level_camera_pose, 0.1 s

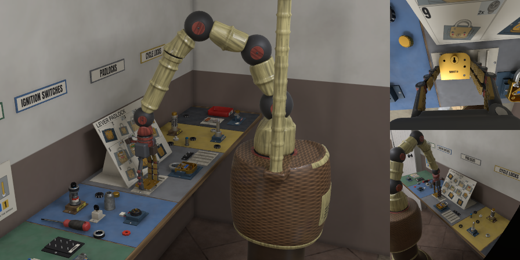R -200 862 1795, 1 100 0, 42 0 91, 83. Base. Camera 892, 0 34 94, 100 0 0
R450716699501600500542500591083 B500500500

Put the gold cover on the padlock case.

R451710700501600500553499585075
